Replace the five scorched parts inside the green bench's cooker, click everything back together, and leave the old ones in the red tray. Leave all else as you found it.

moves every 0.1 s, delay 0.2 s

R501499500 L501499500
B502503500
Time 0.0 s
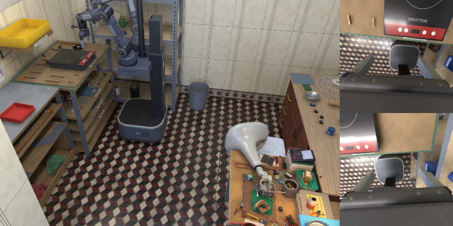C539 R332771900500600500517500599110e403692926 L320776824500600500517500599110e380691781

B507511499
B514523498
B521535498
B527544497
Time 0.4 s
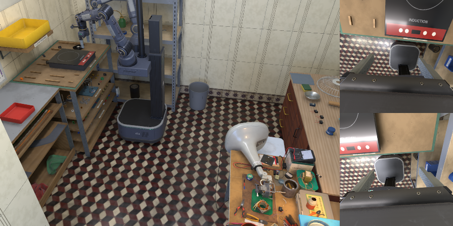C539 R329771898500600500517500599110e400692922 L317775821500600500517500599110e377691777

B532551497
B535555496
B536557496
B534554496
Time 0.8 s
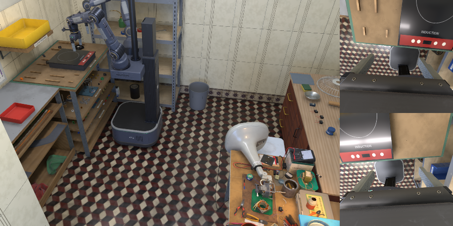C539 R313771880500600500518500598110e385692905 L301776804500600500518500598110e360691760

B532551497
B528545497
B522537497
B516527498
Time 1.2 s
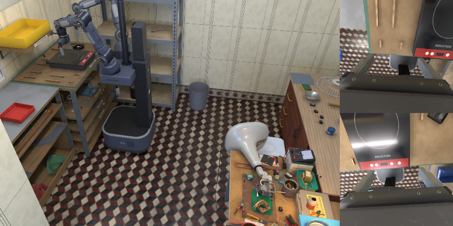C539 R295771861500600500519500598110e369692887 L282776785500600500519500598110e343691742

B509515499
hold
R502500502
hold
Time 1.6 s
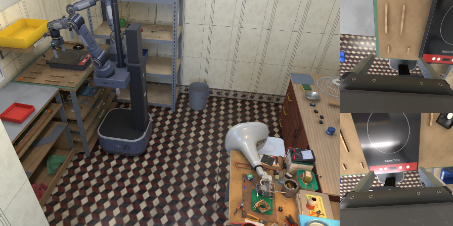C539 R291771856500600500519500598110e364692881 L278776780500600500519500598110e337691736

hold
hold
R501497500 L501497500
R502490500e500491500 L502490500e500491500
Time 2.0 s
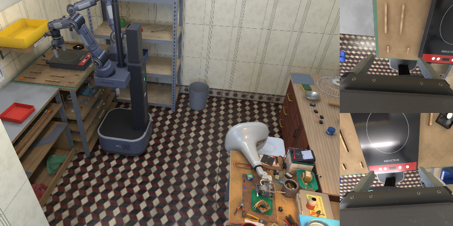C539 R292771857500600500519500598110e364692881 L278776781500600500519500598110e337691736

R501482500e499482500 L502481500e500482500
R501476500e499476500 L501476500e499476500
R501478500e499477500 L501478500e498477501
R501483500e499482500 L501483500e498482501
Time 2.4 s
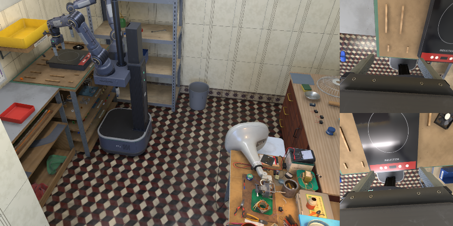C539 R292763857500600500519500598110e364687881 L278768781500600500519500598110e338685736

R501491500
hold
hold
hold
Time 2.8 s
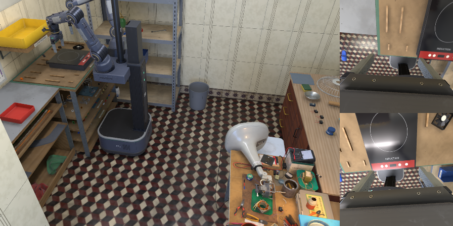C539 R292760857500600500519500598110e364682881 L278765781500600500519500598110e337681736

hold
R498509505495501501460 L498508507505499500460
R495521512490501503460 L496518516510499499460
R493532519485502503460 L494528524514498497460
R492537522483502504460 L492532530517498497460
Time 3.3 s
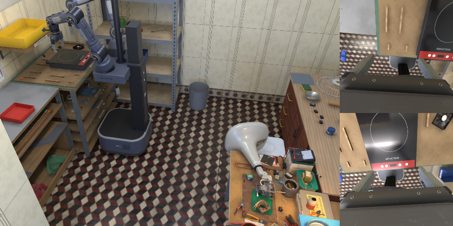C539 R291763858499600496520504598108e364682882 L278767783500600504518496598110e335682737

R491539524481502504473 L491535531519497497469
R491540525480503504500 L491536532521497497500
R491540525480503504500 L491536532521497497500
R491539524481502504500 L491534532520497497500
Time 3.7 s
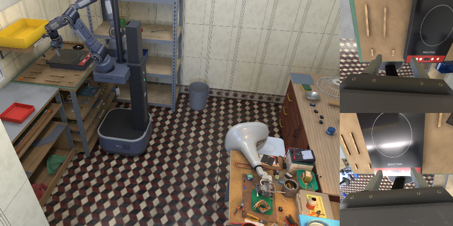C539 R287778867494596471522529593060e360687890 L274781795505596528514472595062e324686738

R491538524481502504500 L492534532520498496500
R491537524481502503500 L491533531520498496500
R491537524481502503500 L491533530520498496500
R492534522483502503500 L492530528518498496500
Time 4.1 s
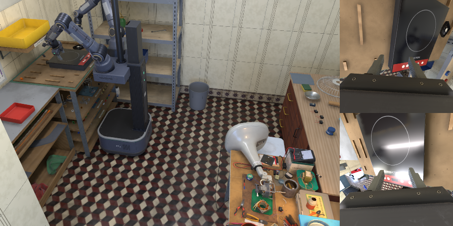C539 R283794877488584447523555581060e352700904 L270796808509584554509446584060e308698735

R494527517486501503500 L494523521514498497500
R496518512490501502500 L496515514510498498500
R499509506 L499506507506499500500
hold
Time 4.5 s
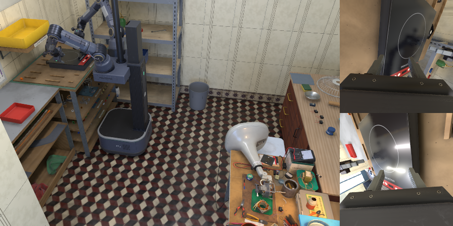C539 R280807886484569429522572566060e347715915 L267807818511570571503429570060e296714730

R501499499500500500500
L501500499
hold
hold
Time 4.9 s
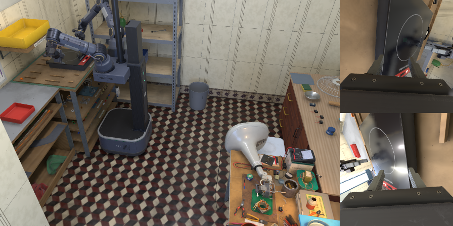C539 R280809887483567428522574563060e347717916 L267808819511567573503426567060e295716729

hold
R501498498 L501498499
L502498499
hold
hold
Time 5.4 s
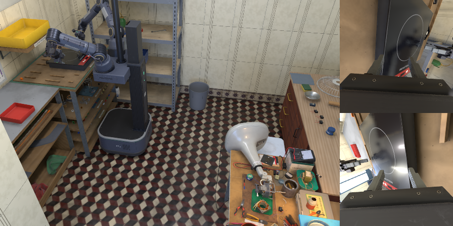C539 R280808887483567428522574563060e347717916 L267808819511567573503426567060e295716729

hold
R501511498 L500512500
R500523496 L501524502
R499523490 L502524508
R498513485 L503514514
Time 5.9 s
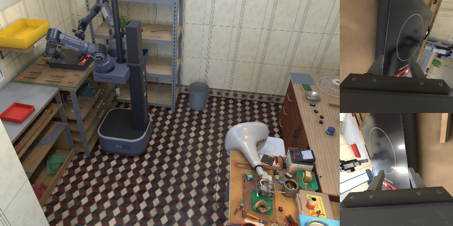C539 R280813886483567428522574563060e345719917 L267813820511567573503426567060e293719730

R498503481 L504505517500500500500
R498500482 L504501516
R498499485501500502500 L503499513500500502500
R499499482499499505500 L506497515502501504500
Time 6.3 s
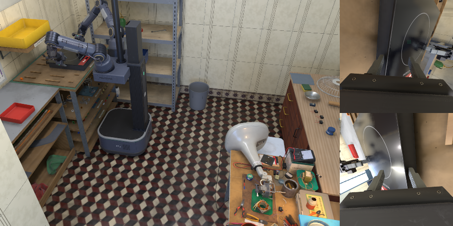C539 R279816881483568429522573564060e343720916 L268817825511568573503427568061e290722734

R500498482499499511500 L507497515505501509500
R501497482498499516500 L508496515507501514500
R502496482498499519500 L509496514508501518500
R503495482498499520500 L510495514508501519500
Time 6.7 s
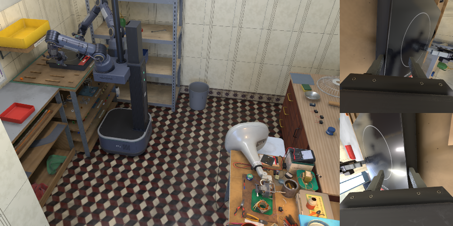C539 R279817881477570432515571568061e347718917 L268817825504569572510428569062e291721732

R503495482498499521500 L510494514509501519500
R503495484498498519500 L510494512508502517500
R502497492498497507500 L507496505504502507500
R502499500499497495500 L503499497499503496500
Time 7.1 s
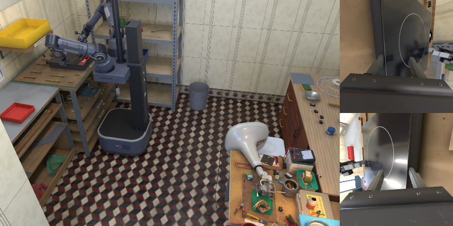C539 R280816881458565437497569573061e358720923 L269816825486565574529431566062e292728722

R501502502504498488500 L501502496493502491500
R500503502510500487500 L500504497487501491500
R499503500514500487500 L500503500483500492500
R499504500515500487500 L499502500482499493500
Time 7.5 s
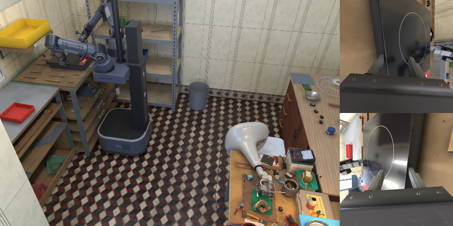C539 R281817881465571439500565576060e352715918 L270817824490571570529435570060e293718733

R499503499515501487500 L498502500481499494500
R499503499516501487500 L498502500480499494500
R499502499516501488500 L499503500481499494500
R499502499515500488500 L500502500482499494500
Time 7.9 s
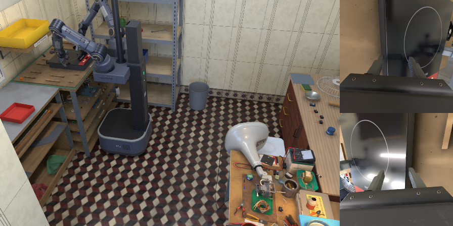C539 R280819881481589458512544589060e342706904 L269819824498589546522455587060e300704761

R499501498512500490500 L500501500484500495500
R499501497509501493500 L500501502488500497500
R500500492506501496500 L502501506
R499499488 L503500510498500499500
